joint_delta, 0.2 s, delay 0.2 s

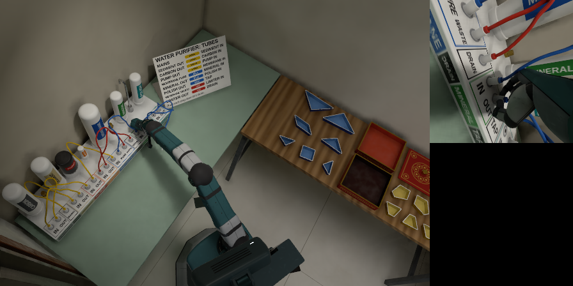R joints -4 46 70 19 -42, 806 46 58, 28 -38 -88, 80 60 0, 3, tips 17 34 106, 18 59 109, 6 45 63. Torso joints 480. Base. Camera -12 351 1580, 32 -34 -89, -56 -82 11

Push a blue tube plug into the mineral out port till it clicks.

R501498500501500499t501495499i500506498m500498508 B500500500
